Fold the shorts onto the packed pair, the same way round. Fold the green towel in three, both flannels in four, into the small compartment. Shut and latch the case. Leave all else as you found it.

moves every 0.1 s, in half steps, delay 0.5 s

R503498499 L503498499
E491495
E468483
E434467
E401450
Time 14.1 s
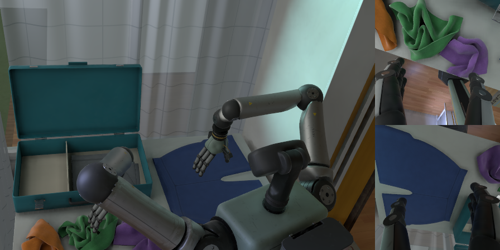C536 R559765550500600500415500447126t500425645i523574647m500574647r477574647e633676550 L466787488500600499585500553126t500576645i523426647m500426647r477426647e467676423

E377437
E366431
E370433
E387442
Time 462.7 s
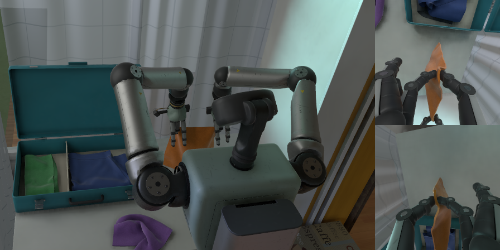C536 R564751597509598520527517405000t500489643i523577645m500505643r477589640e621659551 L517752584502598518474483595000t500510646i523422645m500493647r477413642e472654513

hold
hold
hold
hold
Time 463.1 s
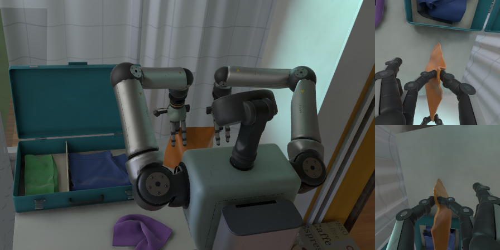C536 R564751597509598520527517405000t500489643i523577645m500505643r477589640e621659551 L517752584502598518474483595000t500510646i523422645m500493647r477413642e472654513

hold
hold
hold
hold
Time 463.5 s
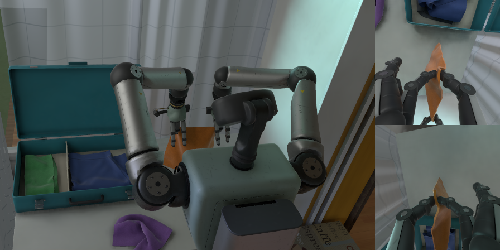C536 R564751597509598520527517405000t500489643i523577645m500505643r477589640e621659551 L517752584502598518474483595000t500510646i523422645m500493647r477413642e472654513

hold
hold
hold
hold
hold
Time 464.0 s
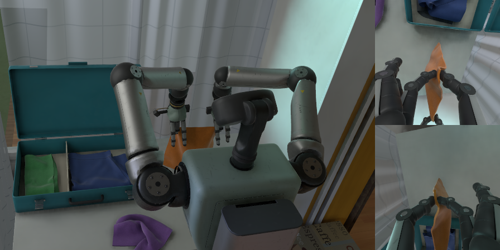C536 R564751597509598520527517405000t500489643i523577645m500505643r477589640e621659551 L517752584502598518474483595000t500510646i523422645m500493647r477413642e472654513

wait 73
L500498496
R501498494 L501498494
R503500493 L502498492
R503500493498500499500 L502498492
R504498491 L502498490
R505498489 L501500489498500499500
R509500486498500499500e500494496 L502500486
R510502483496500498500e499488493 L505502480496500498500
R513502477496500500500e501486494 L506502474496500500500
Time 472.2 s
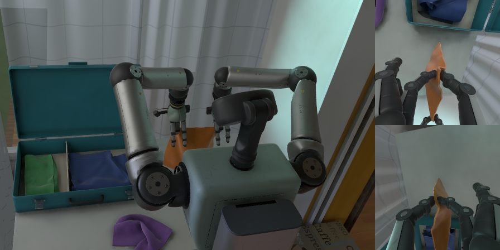C536 R564751596509598520527517405000t500489643i523577645m500505643r477589640e621659551 L517752583502598518474483595000t500510646i523422645m500493647r477413642e472654513

R515504472496502500500e507490494 L506504469494500499500
R517508468495502497500 L506508468495500497500
R515510467495500497500 L507512466496500498500
R513512468 L505514465496500498500
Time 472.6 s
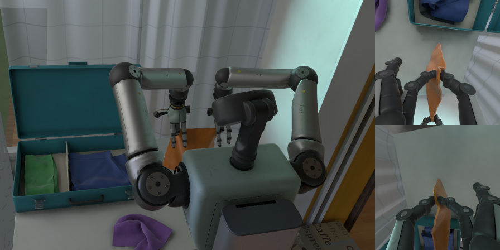C536 R565752594509598519527516405000t500489643i523577645m500505643r477589640e622659551 L517752581503598517474484595000t500510646i523422645m500493647r477413642e471654512

R511516468497500501500 L505516465496500498500
R511518468497500501500 L507518466
R511520468498500499500 L506520468
R510522469498500499500 L506522468498500499500
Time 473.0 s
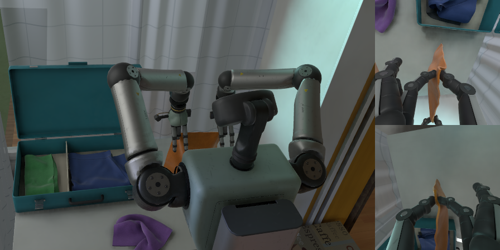C536 R568753589510598515527512404000t500489643i523577645m500505643r477589640e624656549 L518753575504599514473488596000t500510646i523422645m500493648r477413642e470654512

R507524470498500499500 L506524468e500506504
R508524468 L506524469e500506504
R508524468 L506524469
R507524470 L507524470498500499500
